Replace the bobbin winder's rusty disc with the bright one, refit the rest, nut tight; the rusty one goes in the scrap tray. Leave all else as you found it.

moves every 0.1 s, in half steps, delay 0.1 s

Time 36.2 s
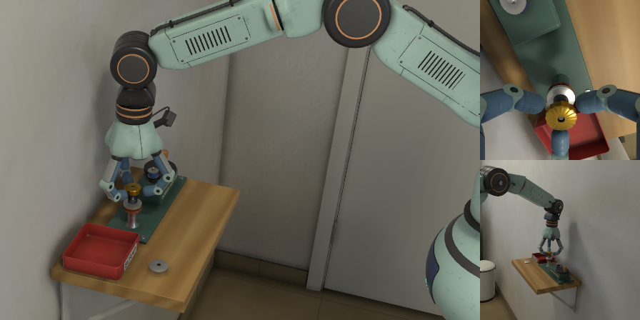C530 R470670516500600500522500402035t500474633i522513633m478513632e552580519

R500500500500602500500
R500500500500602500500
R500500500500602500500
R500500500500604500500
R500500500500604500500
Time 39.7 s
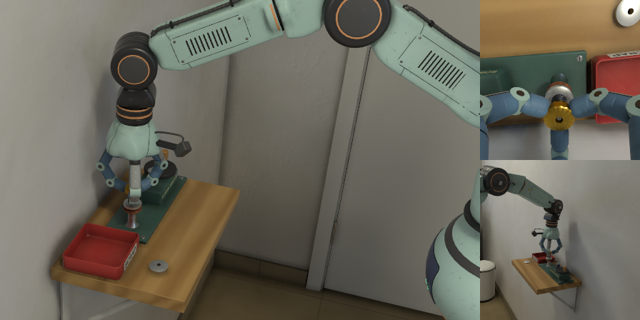C530 R470670515500600500438500421021t500481631i516509631m484509631e552580519

R499496503500394500500
R499496503500394500500
R499496503500394500500i487491489
R499496503501394502500
R499496503499396503500
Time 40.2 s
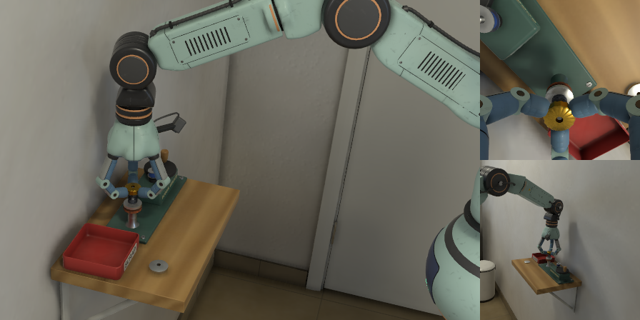C530 R470670516500600500532500405021t500481631i516509631m484509631e552580519

R499496503498396501500
R497496503500394500500
R497498503500396500500t500508495i488492491m512493492
R498496501500426500500t500503498i495496497m505497497
R498496501500464500500t500499500i501500500m499500500
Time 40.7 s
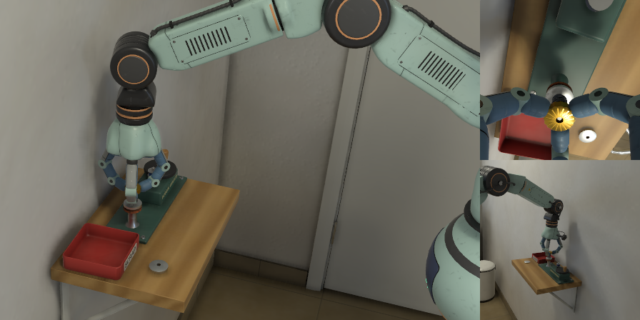C530 R470670516501600500594499465022t500481631i516509631m484509631e552580519

Rt500497500i502501500m498501500
Rt500495500i503502500m497502500
R498500501500500500500t500496500
Rt500498500
R500502500500502500500i502501500m499501500
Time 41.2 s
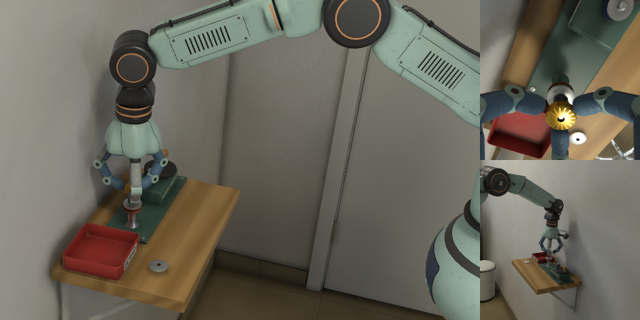C530 R469670516500600500595500470031t500476631i519511632m480512632e552580519

R502500499500534500500t500499501m499501501
R501500502500576500500i502501501m498501501
R500500500500598500500
R500500500500602500500
R500500500500604500500i501500500
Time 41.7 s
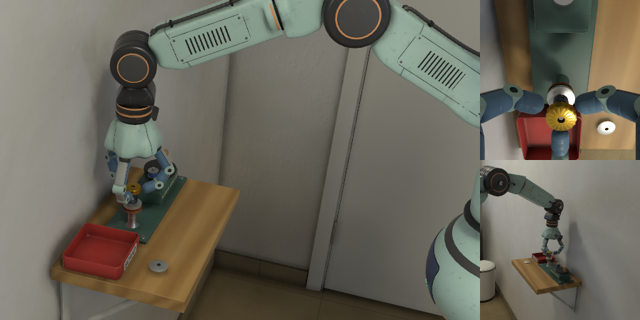C530 R470670516500600500557500418034t500475632i521513632m478513632e552580519

R500500500500604500500
R500500500500604500500
R500500500500602500500
R500500500499602498500
R500500500499604498500
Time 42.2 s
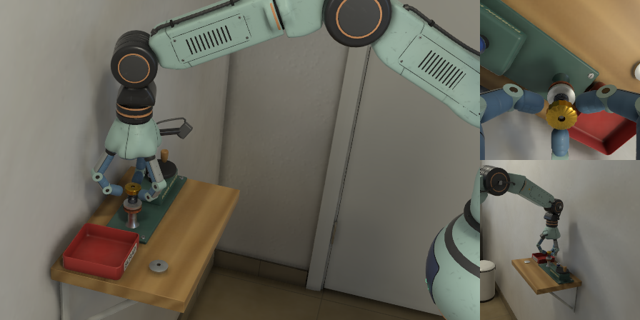C530 R470670516500600500466500406035t500475632i522512632m478513632e552580519

R500500500500604500500
R500500500500602500500
R500500500500602500500
R500500500500602500500
R500500500500604500500
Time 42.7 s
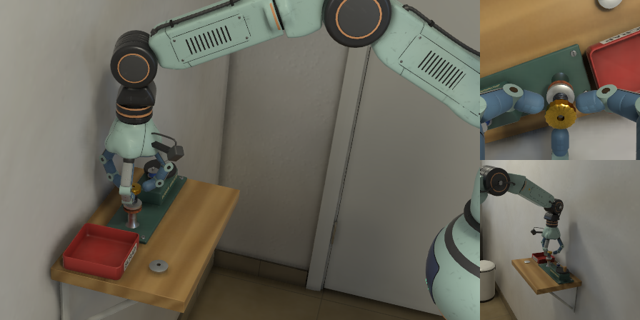C530 R470670516500600500406500466035t500475632i522512632m478513632e552580519

R500500500500604500500
R500500500500604500500
R500500500500604500500
R500500500500602500500
R500500500500602500500
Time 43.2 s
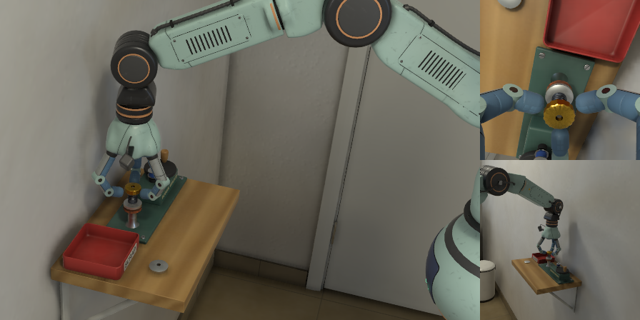C530 R470670516500600500424500565035t500475632i522512632m478513632e552580519

R500500500500602500500
R500500500500600500500t500504500i497499500m503498500
R500500500500578500500t500505500i496498500m504498500
R500500500500548500500i496498500m504498500
R500500500500524500500t500503500i496498500m504498500
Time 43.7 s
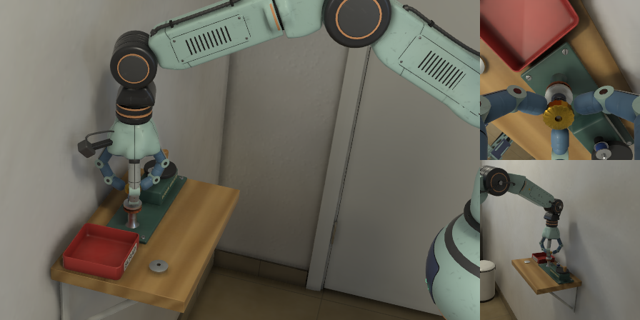C530 R470670516500600500488500599028t500478632i519511632m481511632e552580519

R500500500500510500500t500499500i499499500m501499500
R498500501500504500500t500503497i495497496m505496496
R498500501500500500500t500507495i489494492m511493492
R500500500498466501500t500511494i486492490m514492490
R500498500498424501500i488493492
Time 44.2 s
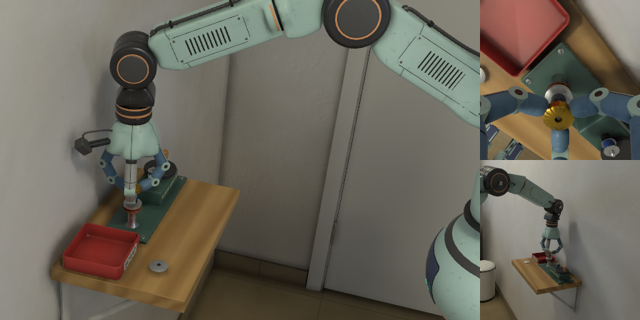C530 R470670516500600500486500599022t500480631i515509631m484509631e552580519

R500498500500400500500i488492491m514493490
R500498500501394502500t500510494i487492491m515492490
R500498500501394502500
R501498502500394500500
R501498502500394500500
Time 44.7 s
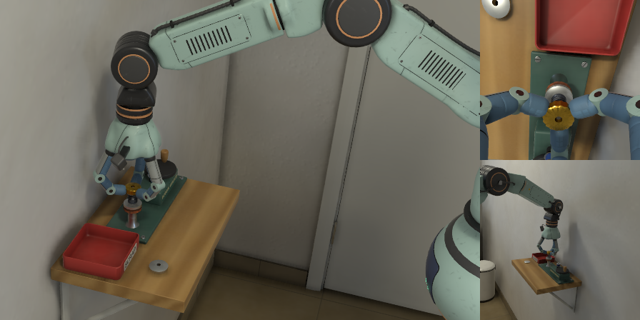C530 R469670516500600500411500545022t500480631i515509631m484509631e552580519

R501498502500396500500
R501498502500394500500
R501498502500394500500
R501498502500394500500
R501498502500394500500
